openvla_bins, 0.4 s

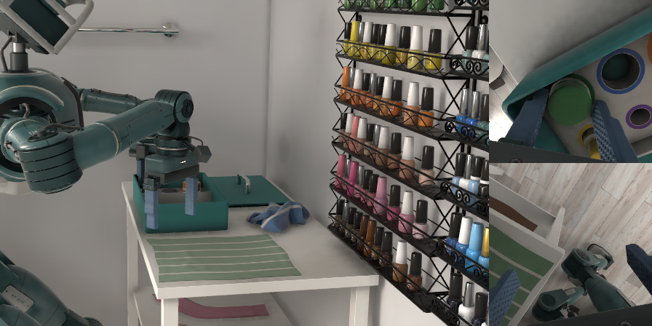R -138 99 1489, -3 98 21, -53 16 -83, 110. L -270 55 2223, -2 98 20, 88 12 -46, 46. Base. Camera 1273, 2 -98 -20

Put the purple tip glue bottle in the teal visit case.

128 128 128 128 128 128 255 124 83 146 127 141 132 84 128 128 128
